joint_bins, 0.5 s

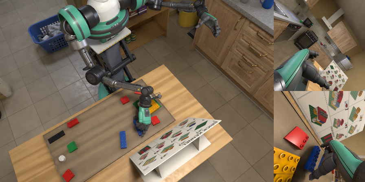R joints 36 9 -30 74 -25 -91 27, 571 -243 930, -18 -54 -82, 95 -32 0, 72, tips 15 -13 123, 16 104 124, 6 44 74, -10 40 66, -22 39 60. L joints -11 44 32 106 -66 46 -149, 475 376 1190, 39 -92 -2, -92 -39 2, 96, tips 15 12 123, 21 -106 124, 4 -106 125, -13 -107 122, -28 -104 102. Torso joints 362. Base. Camera 892 -485 2014, -40 31 -86, 66 75 -4

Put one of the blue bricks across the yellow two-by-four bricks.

127 127 127 123 127 133 132 191 128 128 128 128 128 128 128 128 128 128 128 128 128 128 128 128 128 128 128 128 128 128 255 128 128 128 128 128 128 128 128 128 128 128 128 128 128 128 128 128 128 128
